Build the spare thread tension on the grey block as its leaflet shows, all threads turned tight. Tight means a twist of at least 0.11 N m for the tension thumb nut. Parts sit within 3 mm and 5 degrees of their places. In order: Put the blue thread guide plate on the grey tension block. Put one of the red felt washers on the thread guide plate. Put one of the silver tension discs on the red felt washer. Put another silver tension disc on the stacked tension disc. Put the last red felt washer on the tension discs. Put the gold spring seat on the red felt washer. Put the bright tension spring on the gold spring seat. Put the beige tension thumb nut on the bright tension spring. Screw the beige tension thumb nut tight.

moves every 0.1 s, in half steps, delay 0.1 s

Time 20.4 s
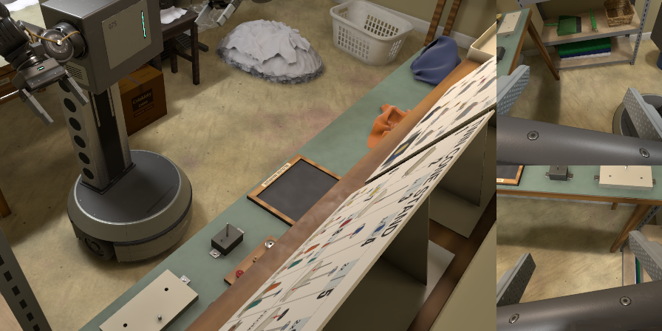C544 R398677472562568460458485410110e294627512 L473672586450548428437536568110e517680683

hold
B503500500
B511500498
B521500496
B531500494
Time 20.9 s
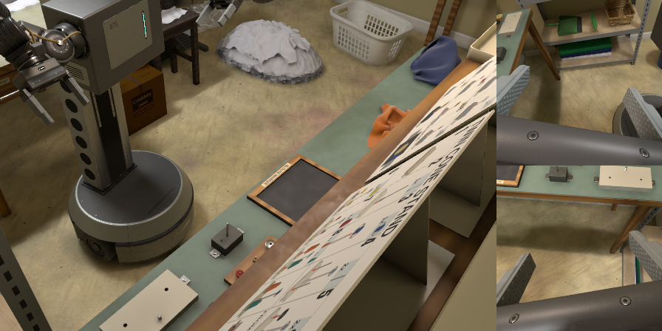C544 R400677470562568460458485411110e297627510 L476672584450548428437537569110e521680681

B542500493
B550500492
B556499490
B562499488
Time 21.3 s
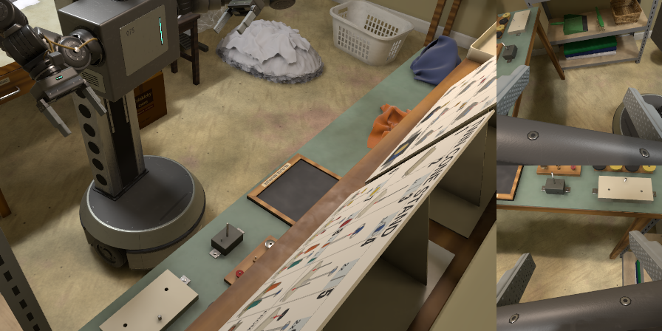C544 R413677460561568459456485411110e308627504 L491672573448548429438536570110e535680671

B564499490
B567499490
B567499489
B566499490
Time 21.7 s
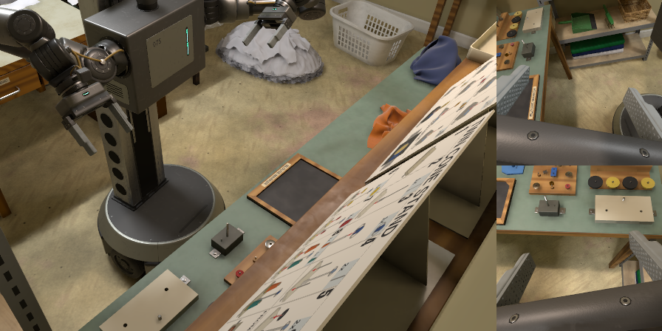C544 R435677443559568456453485413110e333627490 L517672552445548431441536572110e567680647

B563500491
B556500491
B549500491
B541500492
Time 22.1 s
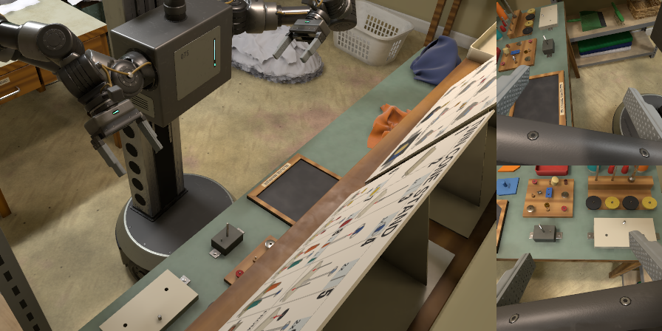C544 R452678428558568455450485414110e352627479 L538673535443548433443536574110e590680629

B532500494
B522500495
B511500498
hold
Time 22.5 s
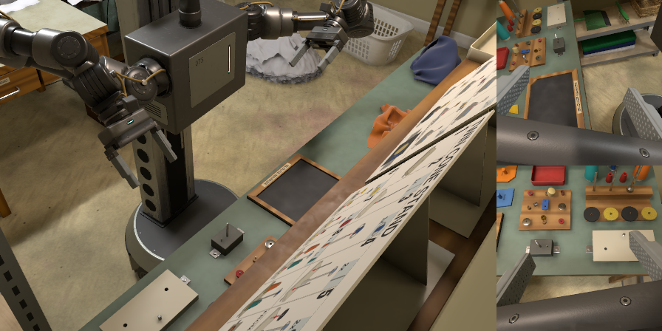C544 R459678422557568454449485415110e359627474 L546673528442548434444536575110e599680621

hold
hold
hold
hold
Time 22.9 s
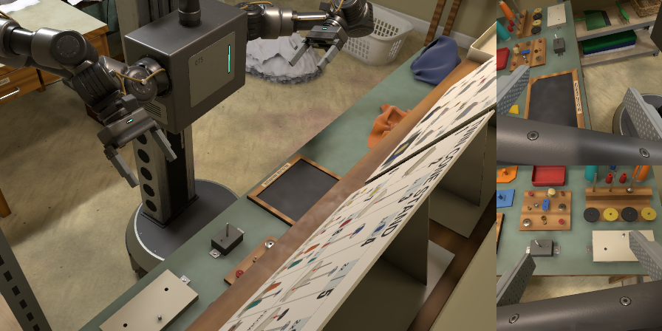C544 R458677423557568454449485415110e359627474 L545672529443548434444536575110e599680621

R502498499
R506494498503502495500
R515490496507504486500
R526486489511504479500
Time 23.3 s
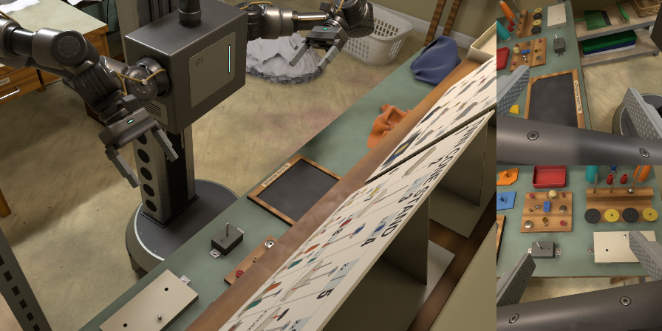C544 R460676423559566455448489416110e359628473 L545672529443548434444536575110e599680621

R526484483516506473500
R519492476520508472500
R509506473522508474500e484564457
R506520467525508477500e481582445
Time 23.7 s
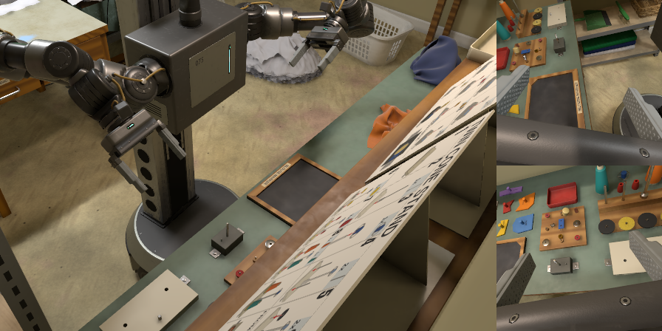C544 R464675418569560460443511418110e356637466 L545672529443548434444536575110e599680621

R507532465529508478500e489590441
R518540466531506477500e500594436
R532546473532502479500e511594431
R546550480535498483500e527594423
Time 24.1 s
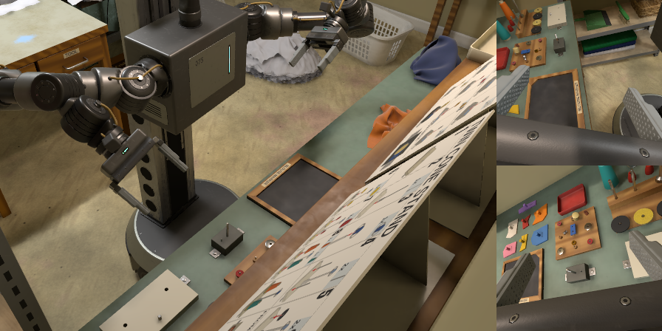C544 R467683411578555470444537426110e356657452 L545672529443548434444536575110e599680621

R562552486536494486500e544592416
R579552494534492489500e562582415
R592548505533488493500e581570415
R604542516529486499500e597554414
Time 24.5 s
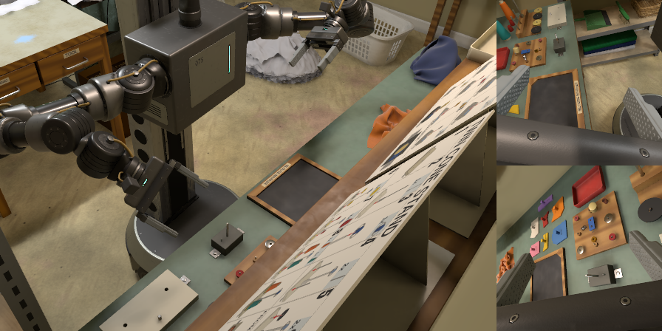C544 R483694410583554489453560436110e368674434 L545672529443548434444536575110e599680621

R610534527524484504500
R614528538519480509500
R611522543514480515500e624492438 Le500502500
R607512544507482519500e625462450
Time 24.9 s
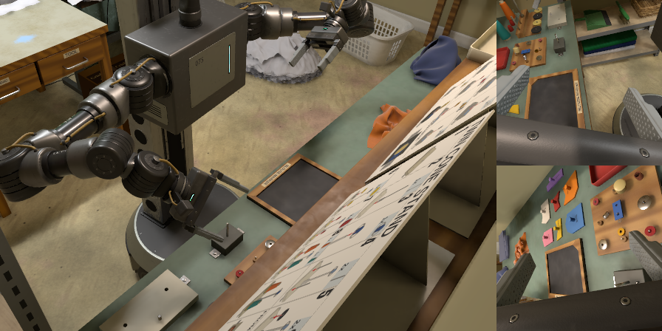C544 R506701416580559509457567439110e393679419 L545672529443548434444536575110e599680621

R596502543499484521500e623440465
R579502539492486525500e614434478
R557502526485488529500e603426491
R534502512479492530500e592418505
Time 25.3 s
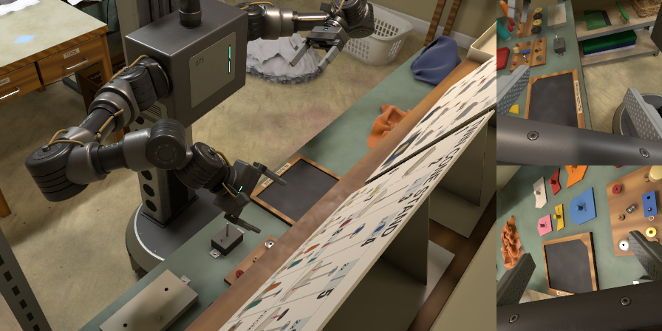C544 R524701424567573514453556432110e417665414 L545672529443548434444536575110e599680621

R518496499475494531500e576412515
R510488489472496528500e568412523
R502480483472500526500e555416529
R493476475474504526500e546420533
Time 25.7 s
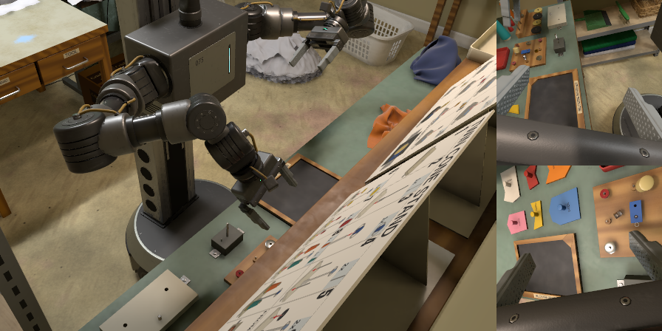C544 R526700423552585503447535423110e428651416 L545672529443548434444536575110e599680621

R485474467475506523500e536428534
R479472458475508521500e530436534
R474472457476508521500e523446531
R475474461482508517500e517458526
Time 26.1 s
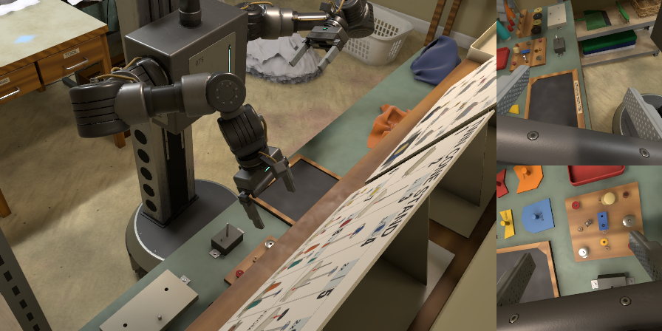C544 R522694414535592483439509421110e437634424 L545672529443548434444536575110e599680621

R480480470487506512500e511470520
R487486481491504506500e506480513
R494494491495502503500
hold
